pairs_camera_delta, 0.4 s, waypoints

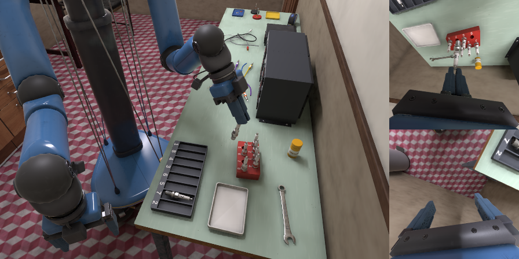R -227 231 537, 1 70 71, 95 -24 22, 94. L 131 -31 676, 44 82 37, 58 -57 58, 6. Camera 662, -1 -70 -72

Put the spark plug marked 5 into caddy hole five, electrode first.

R: position x=+0 y=+0 z=+0 | L: position x=+34 y=-24 z=+24 rotation rx=-2.3 ry=+5.8 rz=-0.7 grip=+1
